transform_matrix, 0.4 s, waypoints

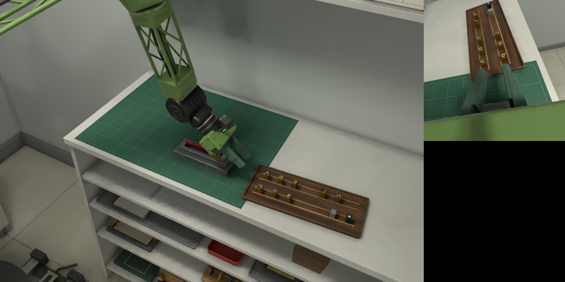R 992 -126 74, 59 -53 -61, -66 -75 0, 30. Base. Camera 664 -961 924, 20 73 -65, 97 -25 1
matrix: 0.456 -0.663 0.594 0.992 -0.400 -0.749 -0.529 -0.126 0.795 0.003 -0.606 0.074; gripper: 0.030
base: 0.000 0.000 0.000

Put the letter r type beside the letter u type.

matrix: 0.475 -0.631 0.613 1.051 -0.389 -0.776 -0.497 -0.206 0.789 -0.003 -0.614 0.059; gripper: 0.031
